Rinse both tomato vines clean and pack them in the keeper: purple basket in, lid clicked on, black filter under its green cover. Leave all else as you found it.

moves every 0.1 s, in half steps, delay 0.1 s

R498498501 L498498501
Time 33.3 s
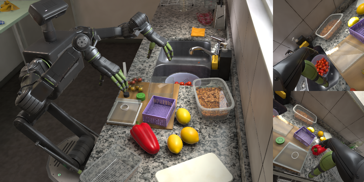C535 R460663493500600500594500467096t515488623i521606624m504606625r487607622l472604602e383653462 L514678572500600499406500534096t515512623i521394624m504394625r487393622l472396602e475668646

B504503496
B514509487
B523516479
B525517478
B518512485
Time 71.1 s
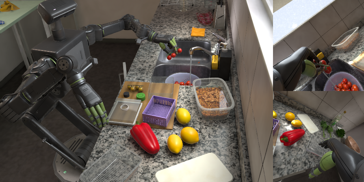C535 R446670454500600500568500426096t515488623i521606624m504606625r487607622l472604602e363661461 L535684589551580469432560542005t515468624i516441625m507456566r490458558l479459552e472672690

L469496402509506515500
L469496402507506512500
L469494402507506512500e540482405
Re500500500 L470494404509506513500e533476403
L469496403509508513500e524474403
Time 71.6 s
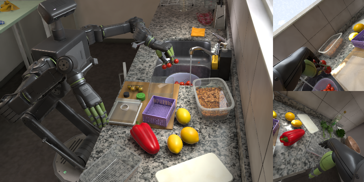C535 R446670454500600500568500426096t515488623i521606624m504606625r487607622l472604602e363660461 L527683562539588473428547551005t515468624i516441625m507456566r490458558l479459552e485669666

L469498402507508512500
L471496402507506512500
L471494402509506513500
L470496404509506513500
L469496403508506510500e487482396
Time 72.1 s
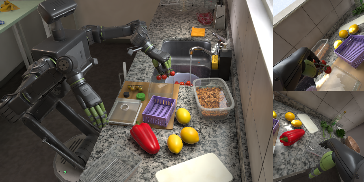C535 R446670453500600500568500426096t515488623i521606624m504606625r487607622l472604602e363661461 L518684534526594479426533559005t515468624i516441625m507456566r490458558l479459552e489663638

L469496403508508510500e479478396
L470496404509508513500e469480393
L470496404509506513500e458484388
L469496402510506511500e444474387
L470500404510506511500e429464387
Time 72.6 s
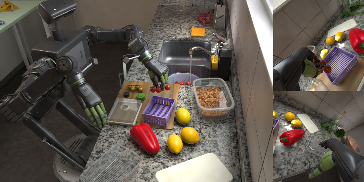C535 R446671453500600500568500426096t515488623i521606624m504606625r487607622l472604602e363661461 L510684507513598487427518566005t515468624i516441625m507456566r490458558l479459552e482658609

L475514419506506508500e430474400
L482530440505504505500
L491536469
L496532491
L501518502498500500500
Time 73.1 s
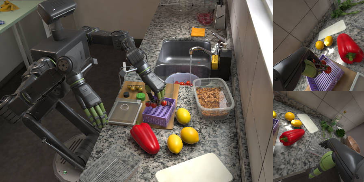C535 R446671453500600500568500426096t515488623i521606624m504606625r487607622l472604602e363660461 L504690490507599493429510570005t515468624i516441625m507456566r490458558l479459552e466655586

hold
hold
hold
hold
hold
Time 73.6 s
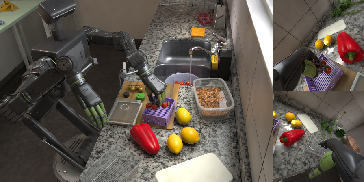C535 R446670454500600500568500426096t515488623i521606624m504606625r487607622l472604602e363660461 L504692490507599492429510570005t515468624i516441625m507456566r490458558l479459552e467657586

L499496506
L498496508
hold
L499498504
hold
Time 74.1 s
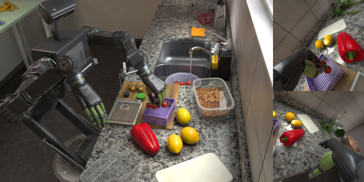C535 R446670454500600500568500426096t515488623i521606624m504606625r487607622l472604602e363660461 L505692491507599492429511570005t515468624i516441625m507456566r490458558l479459552e467656587

hold
L498514501500504500500
L500532498500506500500
L502542500
L500544502
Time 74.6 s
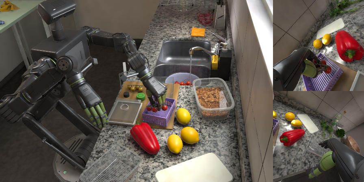C535 R446670454500600500568500426096t515488623i521606624m504606625r487607622l472604602e363660461 L505697490507599492431510571005t515468624i516441625m507456566r490458558l479459552e468659587

L499538504
L497530503
L497524503
L499518504
L499510504
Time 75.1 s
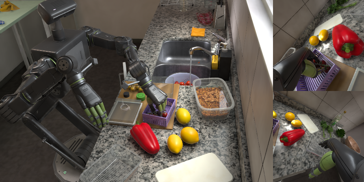C535 R446670454500600500568500426096t515488623i521606624m504606625r487607622l472604602e363660461 L505706490507599492431510572005t515468624i516441625m507456566r490458558l479459552e469664587

hold
hold
Lt500497499i501504499
L499496504t500499500i500501500
Lt500502500i500498500
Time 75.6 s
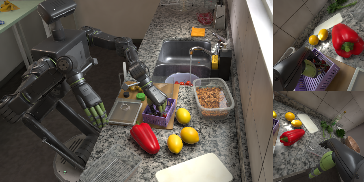C535 R446670454500600500568500426096t515488623i521606624m504606625r487607622l472604602e363660461 L505707490507599492431510572005t515468624i516441626m507456566r490458558l479459552e469665587

Lt500504500i499496500
L497496503t500507500i499492500m500500502r500500502l500501501
Lt500507500i499492500m500501503r500502503l500502503
Lt500503500i500495500m500502504r500503504l501503503
L499496504m500502504r500502503l500501505
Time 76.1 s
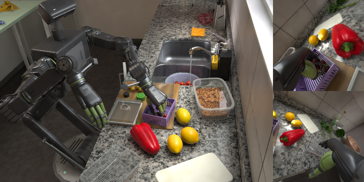C535 R446670454500600500568500426096t515488623i521606624m504606625r487607622l472604602e363660461 L505707490507599492431510571016t515475624i515433626m507457568r490460560l479460554e469665587

Lt500501500i500498500m500501503
L499492504t500507500i500492500m500500502r500500502
L499484504m500499502l500500502
L499470504t500506500r500500502
L497456503m500499502
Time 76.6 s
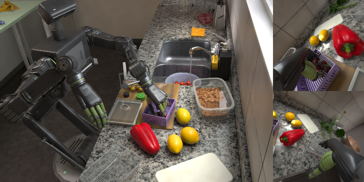C535 R446670454500600500568500426096t515488623i521606624m504606625r487607622l472604602e363660461 L505705490507599492431510571025t515481624i515425626m507458572r491461564l478461559e469664587

L497436503r500499501
L496418507500502500500e487452495
L488416530500508500500r500499501
L477428558500514500500
L471454583502518500500e558470591
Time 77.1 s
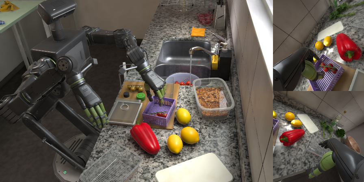C535 R446671453500600501568500426096t515488623i521606624m504606625r487607622l472604602e363660461 L503687494507599492434510574027t515483624i515424626m507457574r491460565l478461560e469655590

L465478600502522500500
L459494607501526502500
L457498607501526502500
L457500605503526503500
L457500605503526503500e523508598
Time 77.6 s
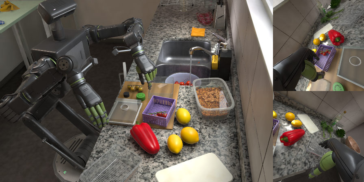C535 R446670454500600500568500426096t515488623i521606624m504606625r487607622l472604602e363660461 L493682520505600492451510587027t515483624i515424626m507457574r491460566l478461560e484652618

L457500605503526503500e516510601
L457498605501526502500e509512597
L461514599501526502500
L465536590502524500500
L473556567502516500500
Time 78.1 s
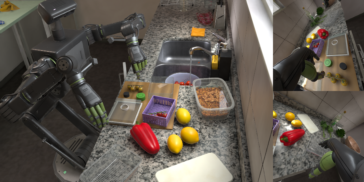C535 R446670454500600500568500426096t515488623i521606624m504606625r487607622l472604602e363661461 L483684546503600492473508596027t515483624i515424626m507457574r491460566l478461560e488655645

L484568537501508502500
L495564513501504502500
L497550503
L497530503
L499512504
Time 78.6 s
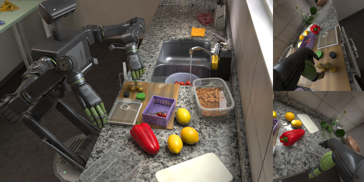C535 R446671453500600500568500426096t515488623i521606624m504606625r487607622l472604602e363661461 L480700553501600493478507597027t515483624i515424626m507457574r491460566l478461560e488665655

hold
hold
hold
hold
hold
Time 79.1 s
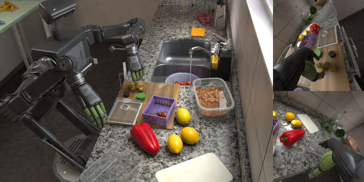C535 R446670454500600500568500426096t515488623i521606624m504606625r487607622l472604602e363661461 L480701553501600493478507597027t515483624i515424626m507457574r491460566l478461560e488666655

L500498502
hold
hold
L500498502
Lt500498500i500503500
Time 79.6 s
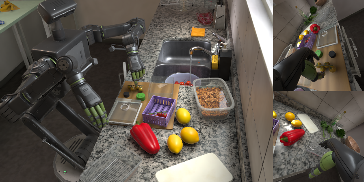C535 R446670454500600500568500426096t515488623i521606624m504606625r487607622l472604602e363661461 L480701553501600493478507597027t515483624i515424626m507457574r491460566l478461560e488666655

L498506501t500495500i500506500
L498518500
L498526500t500496500i500505500
L498528501t500496500e500508500
L499526504i500506499
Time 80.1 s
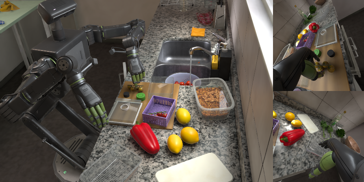C535 R446670454500600500568500426096t515488623i521606624m504606625r487607622l472604602e363661461 L480705553501600493478507597019t515478624i515430626m507457574r491460566l478461560e488668655

L499522504t499500500i500501500
L499516504t500499500
L498506501
hold
hold
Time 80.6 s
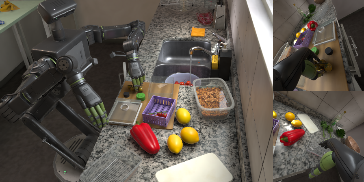C535 R446670454500600500568500426096t515488623i521606624m504606625r487607622l472604602e363661461 L480710553501600493478507597016t515476624i515432626m507457574r491460566l478461560e488670656

hold
Lt500495500i500506500
hold
Li500507500
Lt500496500i501507500
